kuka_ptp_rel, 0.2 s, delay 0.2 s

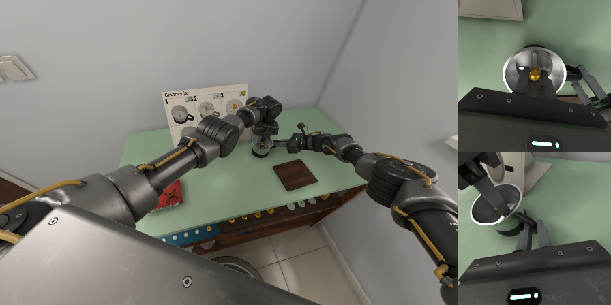R joints 72 11 -101 36 -17 38 -117, 742 -43 44, 27 81 -52, 95 -31 1, 13. L joints 70 -15 -7 16 -28 -87 -114, 698 34 63, 0 0 -100, 35 -94 0, 22. Torso joints 787. Base. Head 18 49. Camera 125 24 620, 62 20 -75, 31 -95 0

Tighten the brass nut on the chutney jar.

R: PTP_REL {A1 -0.08, A2 -0.09, A3 -0.04, A4 -0.25, A5 0.06, A6 0.14, A7 -0.04}
R: GRIP(0.3)
L: PTP_REL {A1 -0.42, A2 -0.08, A3 0.26, A4 0.67, A5 0.97, A6 -0.41, A7 -13.24}
L: GRIP(0.0)
